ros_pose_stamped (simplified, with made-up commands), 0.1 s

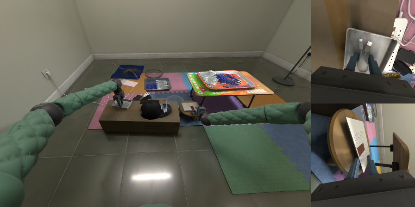R 900 -405 156, 92 0 -39, 39 -1 92, 24. L 983 271 179, -1 0 -100, 95 -30 -1, 32. Camera 144 -5 905, 75 -4 -66, -5 -100 0
right_pose: {position: {x: 0.8999, y: -0.4046, z: 0.1564}, orientation: {x: 0.592, y: 0.587, z: 0.392, w: 0.389}}
right_gripper: {position: 0.0237}
left_pose: {position: {x: 0.9830, y: 0.2715, z: 0.1786}, orientation: {x: -0.806, y: -0.592, z: 0.003, w: 0.002}}
left_gripper: {position: 0.0316}

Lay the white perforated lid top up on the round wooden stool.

right_pose: {position: {x: 0.9027, y: -0.4044, z: 0.1552}, orientation: {x: 0.623, y: 0.617, z: 0.341, w: 0.339}}
left_pose: {position: {x: 0.9829, y: 0.2716, z: 0.1921}, orientation: {x: -0.806, y: -0.592, z: 0.003, w: 0.003}}
